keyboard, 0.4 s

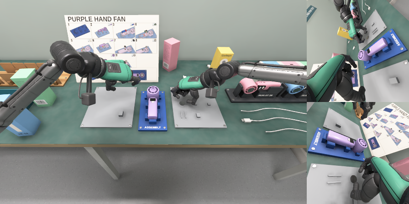R 127 432 390, -3 100 3, -86 -4 51, 18, tips 17 24 107, 17 70 108, 6 44 74, -9 40 66, -22 39 60. L -111 340 376, -10 91 40, -94 4 -33, 39, tips 15 -10 115, 15 -84 116, 7 -44 74, -10 -40 66, -21 -39 59. Base. Head 0 39. Camera 450, 0 75 66, 100 0 0

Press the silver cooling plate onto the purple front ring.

L> a48 r2 s25 x1
